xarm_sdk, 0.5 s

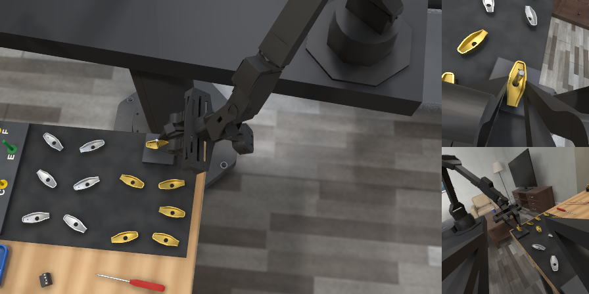R 310 -167 998, 26 96 -9, 96 -27 -9, 66. L 356 137 834, 13 -67 -73, -98 -18 0, 17. Camera 691 323 1712, -37 -9 -93, -20 98 -1
right.set_servo_cartesian([310.5, -166.7, 998.1, -134.2, -83.0, 28.7])
right.set_gripper_position(850)
left.set_servo_cartesian([356.4, 137.3, 834.0, -179.7, -43.1, -79.7])
left.set_gripper_position(217)

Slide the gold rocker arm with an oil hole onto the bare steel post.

right.set_servo_cartesian([310.6, -166.6, 998.2, -134.1, -83.0, 28.6])
left.set_servo_cartesian([358.8, 138.1, 825.7, -179.9, -43.6, -78.8])
left.set_gripper_position(421)
